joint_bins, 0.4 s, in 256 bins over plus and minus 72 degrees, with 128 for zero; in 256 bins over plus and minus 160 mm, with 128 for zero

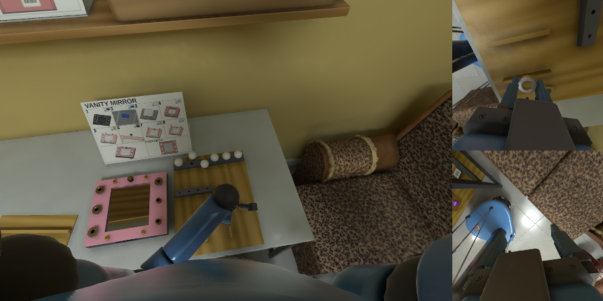R joints 99 -8 117 0 -109 -76, 31 -511 116, 0 0 -100, -40 -92 0, 94. L joints -41 -7 110 -1 -102 120, 320 13 80, 2 0 -100, 98 -18 2, 37. Torso joints 772. Base. Camera 100 3 884, 54 3 -84, 5 -100 0

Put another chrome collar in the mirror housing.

128 128 128 128 128 128 255 155 117 139 126 132 100 75 128 128 128 128
